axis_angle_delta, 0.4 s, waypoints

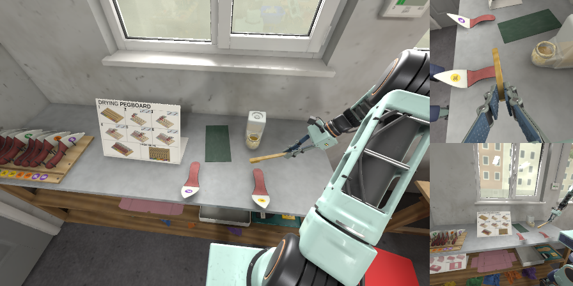R 505 -132 149, -1 58 -82, 100 7 4, 13. Base. Head 6 49. Camera -2 143 761, 66 7 -75, 10 -99 0

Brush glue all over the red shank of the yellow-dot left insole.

position: -5.1 -3.3 -6.3; rotation: 0.99 0.16 -0.05 17.1; gripper: 0.9
base: 0.0 0.0 0.0
head: -0.2 -0.1
